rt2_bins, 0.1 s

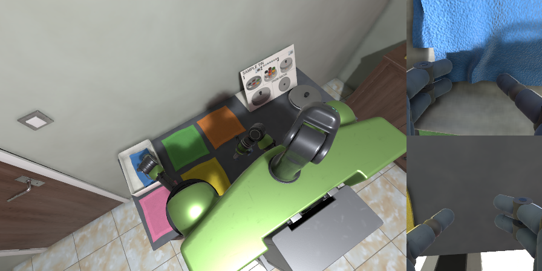R 288 -123 882, 0 0 -100, 0 -100 0, 43, tips 0 -30 145, 12 29 146, -12 29 146. L 528 354 817, 0 0 -100, 100 6 0, 47, tips 0 33 146, 12 -32 147, -12 -32 147. Base. Camera -17 188 1980, 44 -15 -89, -50 -86 -10

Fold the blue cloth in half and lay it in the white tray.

0 128 128 128 128 128 128 169 128 128 128 128 128 128 128 128 128 128 128 125 128 128 128 160 128 128 128 128 128 128 128 128 128 128 128 128
